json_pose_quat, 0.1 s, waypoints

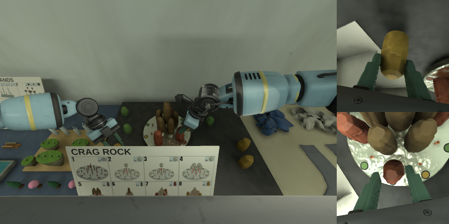R 462 -63 121, 12 33 -94, 95 -32 1, 39. L 389 229 74, -32 -38 -87, 78 -62 -1, 37. Base. Head 0 46. Camera 129 0 567, 70 0 -72, 0 -100 0
{"right": {"position": [0.462, -0.063, 0.121], "rotation": [0.101, -0.800, -0.573, -0.146], "gripper": 0.039}, "left": {"position": [0.389, 0.229, 0.074], "rotation": [0.106, 0.871, 0.420, -0.233], "gripper": 0.037}, "base": [0.000, 0.000, 0.000], "head": [-0.001, 0.802]}

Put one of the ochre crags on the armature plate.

{"right": {"position": [0.450, -0.087, 0.132], "rotation": [0.101, -0.801, -0.571, -0.147], "gripper": 0.056}, "left": {"position": [0.414, 0.209, 0.108], "rotation": [0.102, 0.876, 0.411, -0.232], "gripper": 0.027}, "head": [0.003, 0.798]}
